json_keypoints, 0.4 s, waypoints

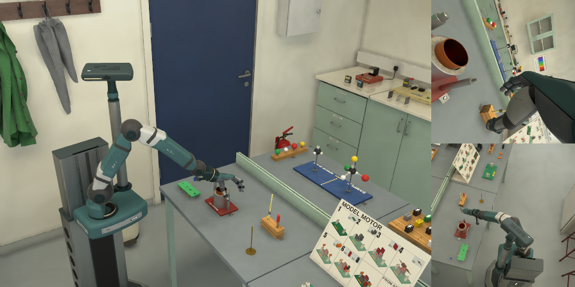R 388 532 154, 51 17 -84, 5 97 23, 68, tips 15 5 124, 24 88 125, 6 88 125. Base. Camera 1580 -633 1281, -67 59 -46, 65 76 1
{"arm": {"points": [327.1, 511.6, 255.3, 386.0, 489.3, 144.1, 390.1, 575.1, 164.0], "thumb": [15.0, 5.3, 124.3], "index": [24.1, 88.4, 125.4], "middle": [6.4, 88.4, 125.2]}, "base": [0.0, 0.0, 0.000]}

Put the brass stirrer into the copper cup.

{"arm": {"points": [380.5, 465.5, 213.5, 486.2, 446.4, 144.1, 475.6, 532.8, 160.8], "thumb": [15.0, 5.4, 124.3], "index": [24.0, 89.2, 125.4], "middle": [6.4, 89.1, 125.2]}}
